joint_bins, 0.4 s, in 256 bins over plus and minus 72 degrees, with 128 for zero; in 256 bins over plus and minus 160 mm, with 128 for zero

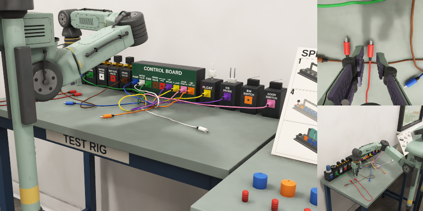R joints 8 108 -86 99 105 -92 101, 610 345 64, 7 -1 -100, -16 -99 0, 22. Torso joints 619. Base. Camera -339 -953 394, 72 65 -26, 67 -74 1

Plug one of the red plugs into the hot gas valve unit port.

128 125 122 134 124 134 137 46 127 128 128 128
